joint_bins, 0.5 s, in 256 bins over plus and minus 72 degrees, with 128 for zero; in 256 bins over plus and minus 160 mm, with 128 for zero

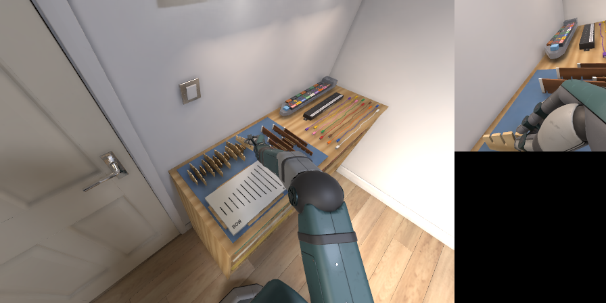R joints -56 60 73 -13 71, 479 681 904, -14 81 -58, 99 11 -8, 0, tips 15 39 125, 21 53 126, 4 55 125. Torso joints 613. Base. Head 52 49. Camera -11 235 1562, 41 52 -75, 78 -62 0

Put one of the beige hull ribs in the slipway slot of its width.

137 108 153 127 119 0 128 128 128 128 128 128 128 128 128 128 128 128 128 128 128
